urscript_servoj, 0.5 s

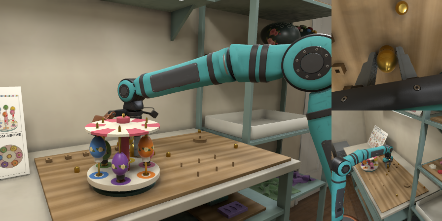R joints -43 15 89 0 76 -75, 605 507 31, 0 0 -100, -88 -47 0, 33. Base. Camera -261 583 318, 96 -22 -16, -22 -98 1
servoj([-0.7501, 0.2611, 1.5465, 0.0009, 1.3310, -1.3069])
rq_move(178)
set_base([0.000, 0.000, 0.0000])

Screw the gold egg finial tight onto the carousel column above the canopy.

servoj([-0.7506, 0.2557, 1.5138, 0.0006, 1.3713, -1.3063])
rq_move(199)
set_base([0.000, 0.000, -0.0001])
